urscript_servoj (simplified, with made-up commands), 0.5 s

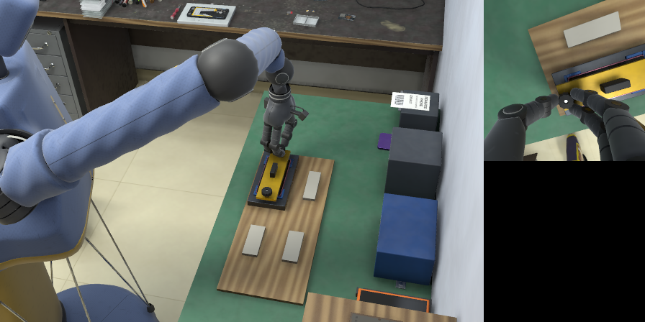R joints 119 3 -120 98 -58 24 -46, 714 147 889, 0 1 -100, -63 -77 -1, 18, tips 0 -21 177, 15 20 177, -15 19 178. Torso joints 567. Camera 577 -1273 2140, 1 74 -68, 100 -6 -5
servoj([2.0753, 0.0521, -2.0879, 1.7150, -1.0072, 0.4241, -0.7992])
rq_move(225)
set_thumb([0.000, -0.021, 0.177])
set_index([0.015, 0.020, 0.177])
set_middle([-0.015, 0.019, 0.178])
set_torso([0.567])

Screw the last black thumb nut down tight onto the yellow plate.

servoj([1.9909, 0.0925, -1.9723, 1.6965, -1.1543, 0.3615, 0.1400])
rq_move(250)
set_thumb([0.000, -0.009, 0.172])
set_index([0.015, 0.013, 0.175])
set_middle([-0.015, 0.011, 0.175])
